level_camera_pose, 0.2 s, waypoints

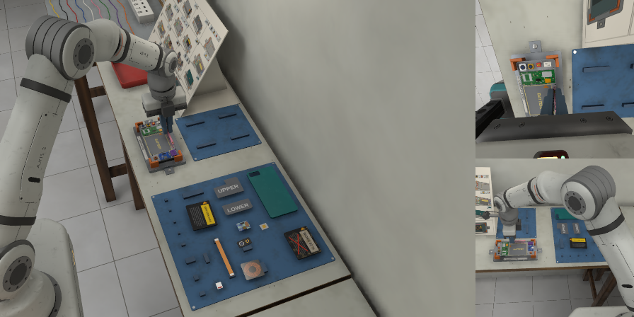R -181 923 1028, -1 100 -1, 93 1 38, 4. Camera 965, 1 71 70, 100 -2 0
R455731507499600499593501538004

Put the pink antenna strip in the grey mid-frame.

R455733507499600499593501538000
